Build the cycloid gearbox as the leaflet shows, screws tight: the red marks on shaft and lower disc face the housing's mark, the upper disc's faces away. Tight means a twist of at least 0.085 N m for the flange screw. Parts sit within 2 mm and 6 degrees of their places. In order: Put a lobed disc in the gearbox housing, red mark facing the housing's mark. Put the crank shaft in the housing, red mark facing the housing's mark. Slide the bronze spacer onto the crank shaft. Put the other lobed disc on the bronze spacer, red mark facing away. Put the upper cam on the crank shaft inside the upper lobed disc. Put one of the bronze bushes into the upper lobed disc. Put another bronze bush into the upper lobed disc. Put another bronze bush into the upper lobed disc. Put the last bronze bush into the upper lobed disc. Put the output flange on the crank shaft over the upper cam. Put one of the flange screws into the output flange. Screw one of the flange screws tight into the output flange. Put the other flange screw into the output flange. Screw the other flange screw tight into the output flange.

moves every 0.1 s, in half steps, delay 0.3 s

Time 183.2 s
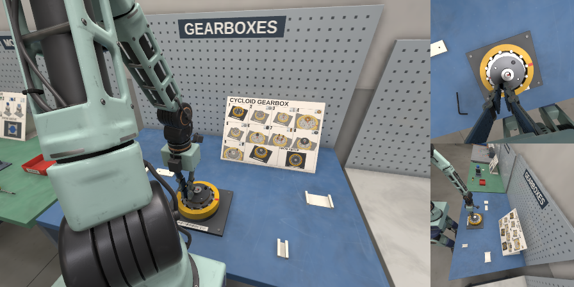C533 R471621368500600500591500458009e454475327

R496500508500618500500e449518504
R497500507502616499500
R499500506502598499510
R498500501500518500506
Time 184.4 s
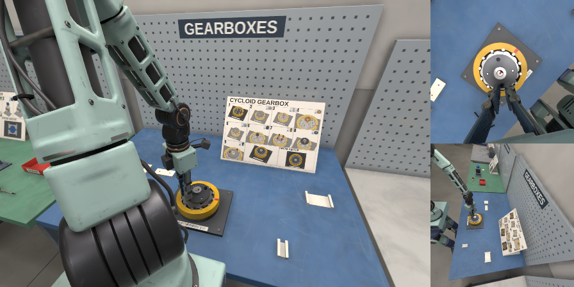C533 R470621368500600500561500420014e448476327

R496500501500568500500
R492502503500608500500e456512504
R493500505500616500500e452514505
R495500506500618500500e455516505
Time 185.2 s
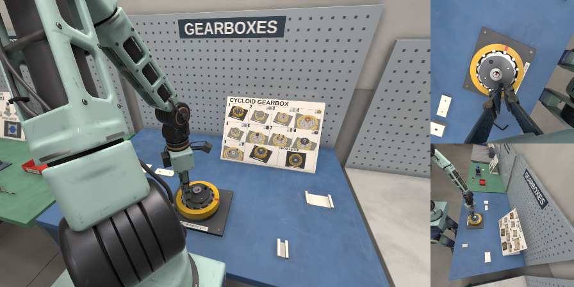C533 R470621369500600500536500407009e444477328

R498500497502432499500
R503502493500390500500
R504500492500384500500
R503500493500384500500e541486495
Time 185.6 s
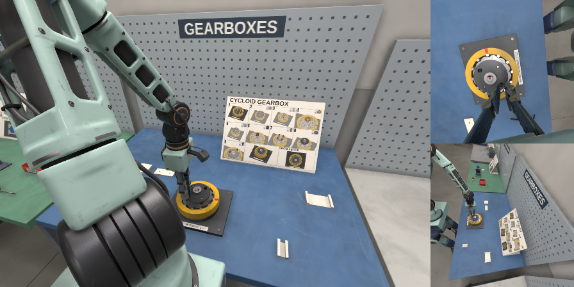C533 R469621370500600500489500401014e438480328

R504498495500384500500
R505500497500384500500
R508500497500398500486
R502500499498480501500
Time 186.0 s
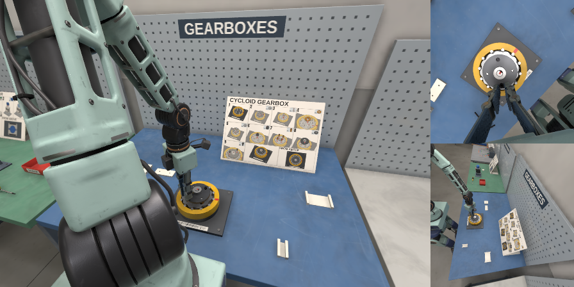C533 R470621368500600501560501420014e448476327

R496500501500568500500e471506501
R493500505500608500500
R493500505500616500500
R495500506500618500500
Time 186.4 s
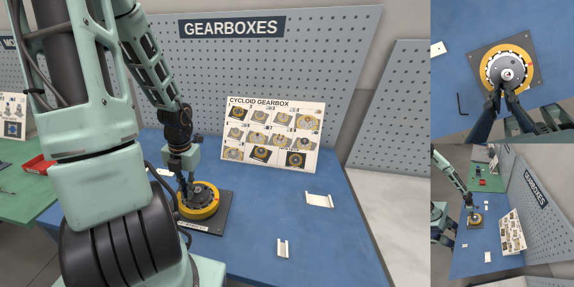C533 R471621368500600501594501465009e454475327

R497500507500616500500
R499500508500616500500e449520504
R500500507500602500510
R498500501502520499506
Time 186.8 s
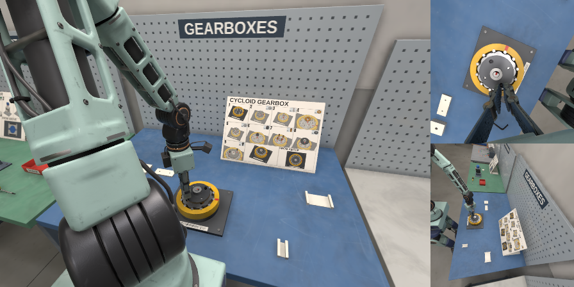C533 R469621369500600500537500407008e445477327

R499500496502432499500
R503502493500390500500
R503500493500384500500
R503500493500384500500
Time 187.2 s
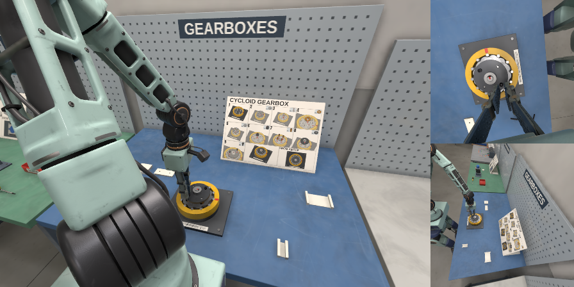C533 R469621370500600500489500401014e438480328

R505500494500384500500e537488496
R507500495500384500500e535490497
R506500498500394500500e535492497
R504498499500434500500
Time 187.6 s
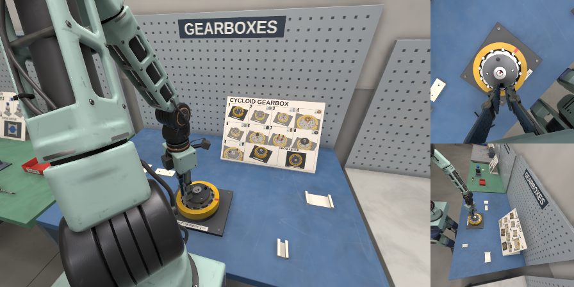C533 R470621368500600500569500427014e448476327

hold
R499500498500496500500
hold
hold
